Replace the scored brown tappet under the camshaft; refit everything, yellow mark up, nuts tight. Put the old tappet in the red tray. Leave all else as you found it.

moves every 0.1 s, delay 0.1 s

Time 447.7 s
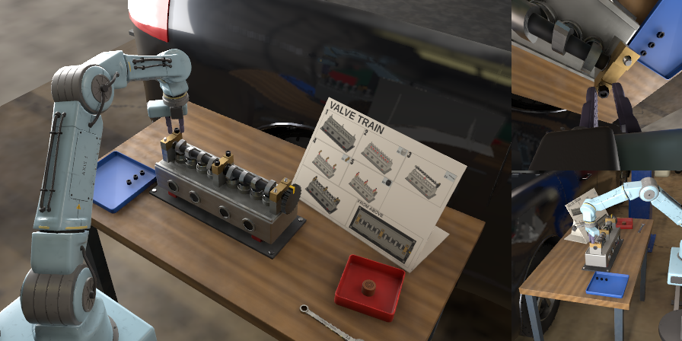C540 R445715552500600500405500468021e413639481

R498500504500445500500
R497500503500445500500
R496500503499445500500
R495500502499445500500e516501496
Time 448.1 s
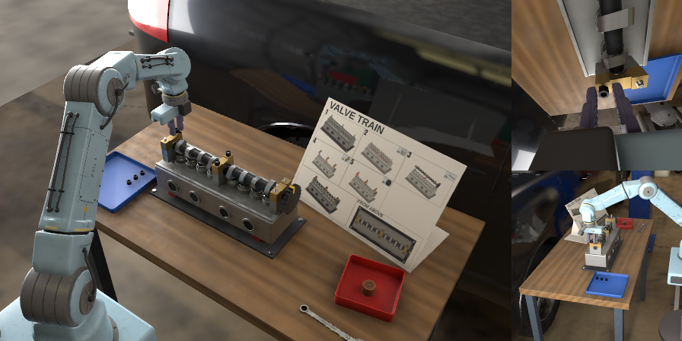C540 R444715553500600500450500413021e418638480

R495500501499445500500
R495499500500444500500
R494500499500445500500
R495500497500445500500
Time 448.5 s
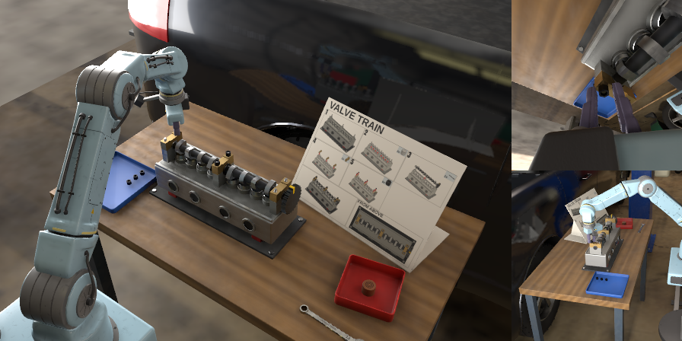C540 R442715554500600500541500409021e425638478

R497500497500444500500
R497500497499445500500
R498500496499445500500
R498500495500445500500
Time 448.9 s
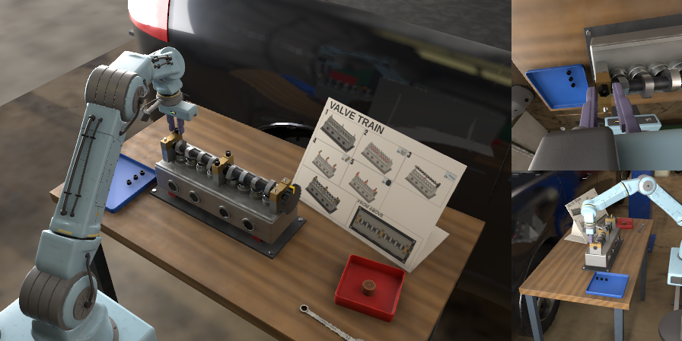C540 R440715552500600500591500460021e429638476

R500499495500445500500
R501500495500445500500
R502501495500446500500
R502500496500447500500
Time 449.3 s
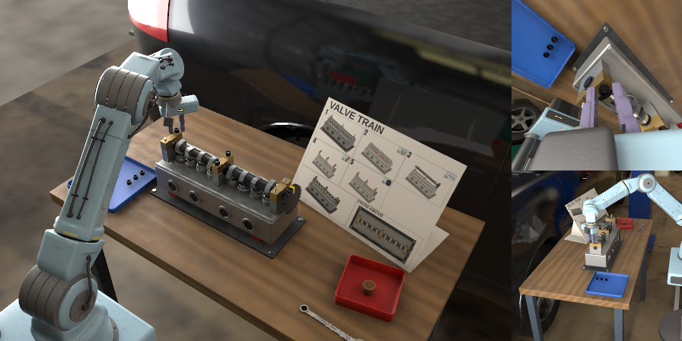C540 R441715550500600500591500541021e434637473

R503500497500448500500
R504500497500447500500
R505499498500448500500e516504496
R504500499499449500500e516506498
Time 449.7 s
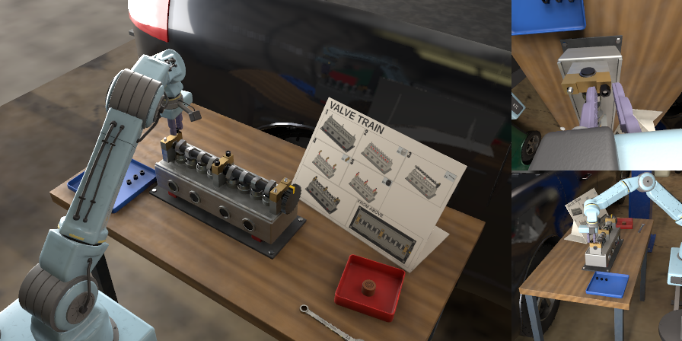C540 R442715549500600500534500594021e440638471

R503501501499461500500
R501500503500476500500
R501499503500488500500
hold
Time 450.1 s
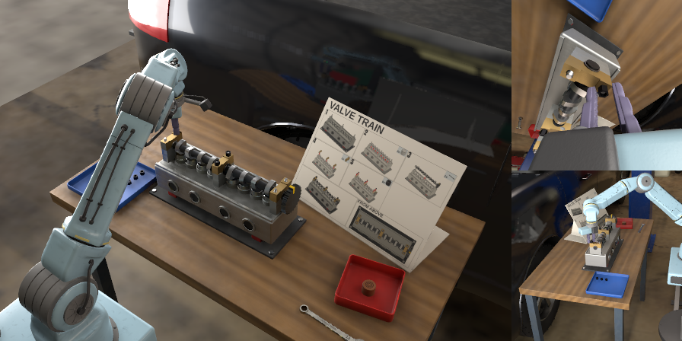C540 R443715549500600500485500599021e445640471

hold
hold
R500501500500500500479
hold
R500500500
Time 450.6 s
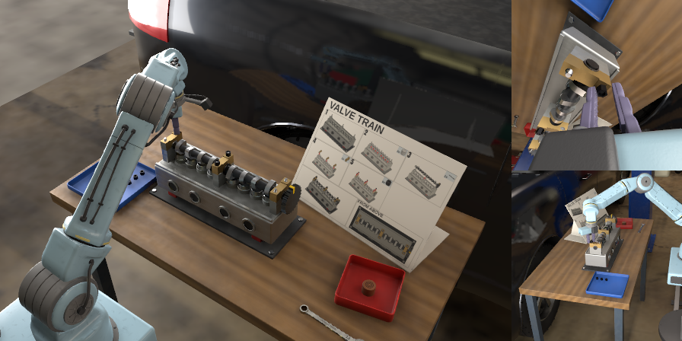C540 R443715550500600500483500599018e445640471

hold
hold
hold
R500500499500507500500
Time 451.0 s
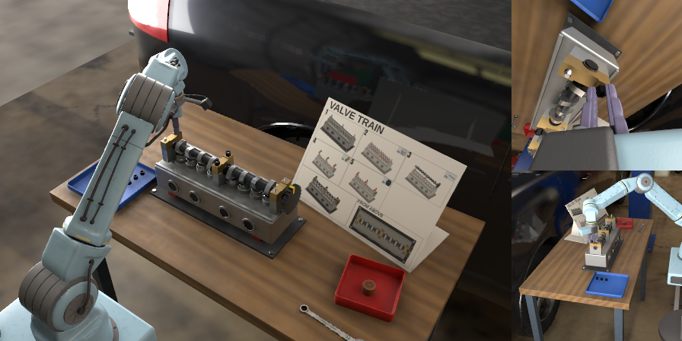C540 R443715550500600500483500599012e445641471

R499500499500526500500
R498500499501544500500
R497500499501551500500
R497500500500553500500
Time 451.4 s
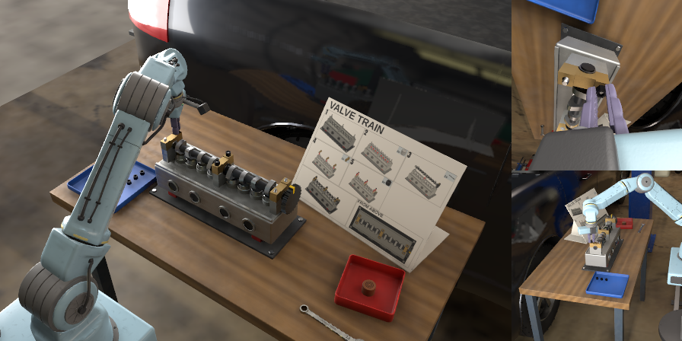C540 R442715550500600500528500596012e441639472

R498500500500554500500
R498500501500554500500
R498500501500555500500
R499500501500554500500
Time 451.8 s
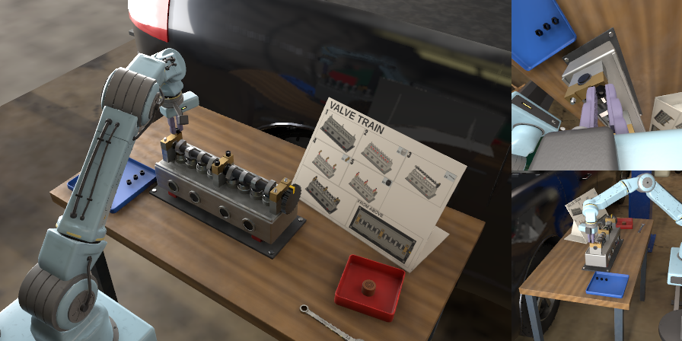C540 R442715551500600500588500547012e435637473

R499500501500555500500
R500500501500555500500e490500504
R500501501500555500500
R501501501500554500500
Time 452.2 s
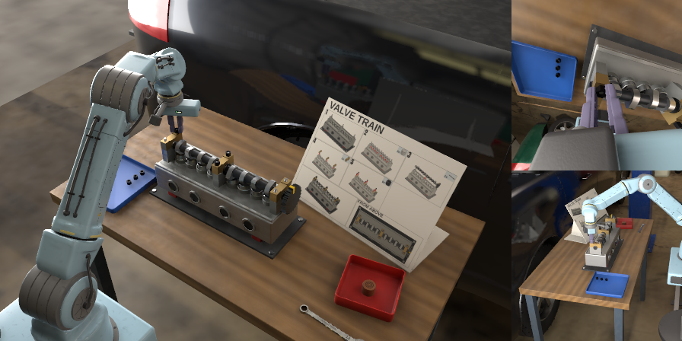C540 R442715552500600500598500478012e431637475

R501501501500555500500
R502501500500555501500
R502501500500555501500
R502501500500555500500
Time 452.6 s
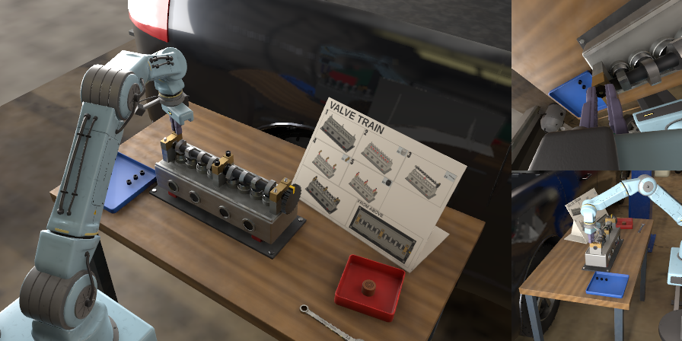C540 R442715553500600500552500414012e426637477

R502501499500554500500
R502501499500554500500
R502501498500555501500
R502501497501555501500
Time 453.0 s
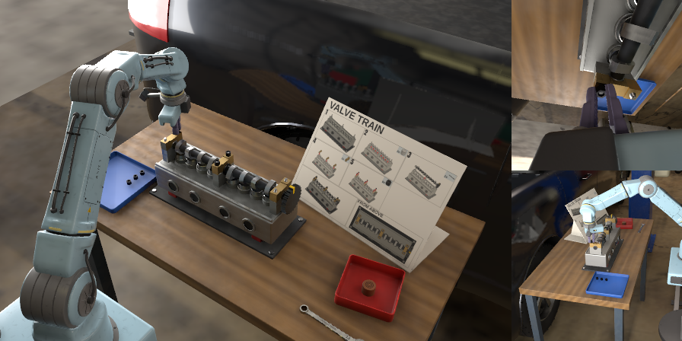C540 R444715553501600500464500407012e419638479

R502501497501555500500
R501501497500549500500
R500501498500529500500
R500501499500511500500
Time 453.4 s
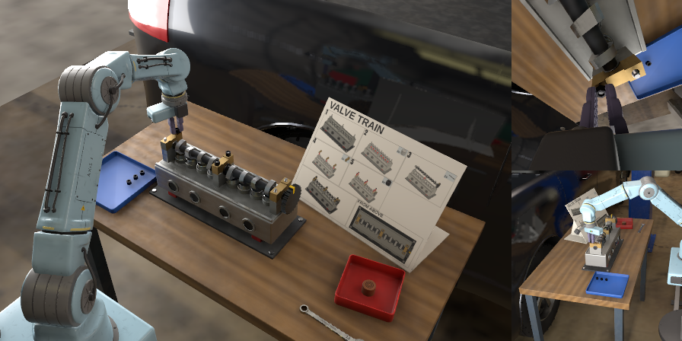C540 R444715552500600500411500454012e414638480

hold
hold
R500501499500501500510
hold
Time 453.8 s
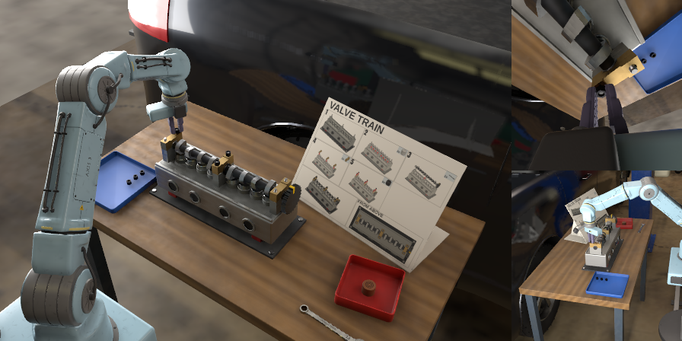C540 R444715552500600500409500458012e414638480

hold
hold
R499499500
R500494500
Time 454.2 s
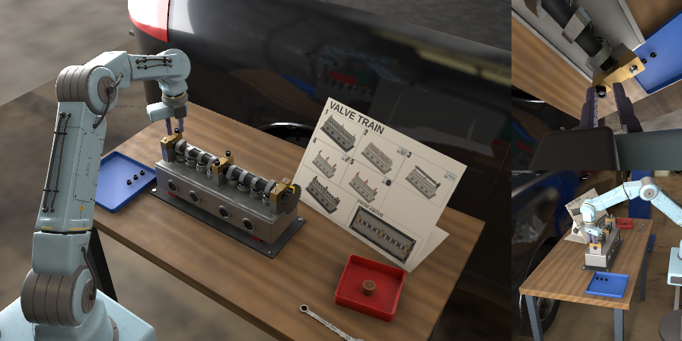C540 R445715552500600500409500458022e414638480

R498487500500496500500
R491480500500481500500
R478480499500465500500
R461496496500456500500
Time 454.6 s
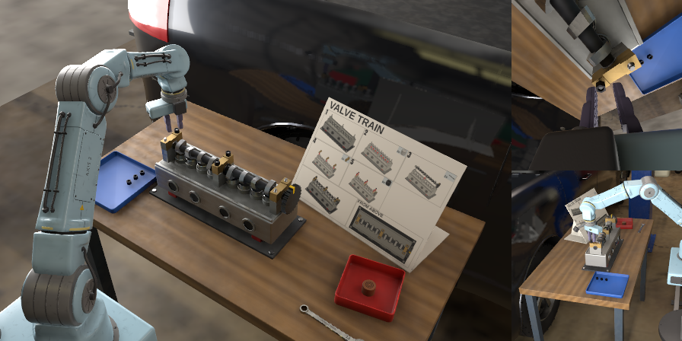C540 R442709552500600500419501442022e414635477

R448518495499453500500e491492492
R443529494499452500500
R444531493500451500500
R451536493500450500500
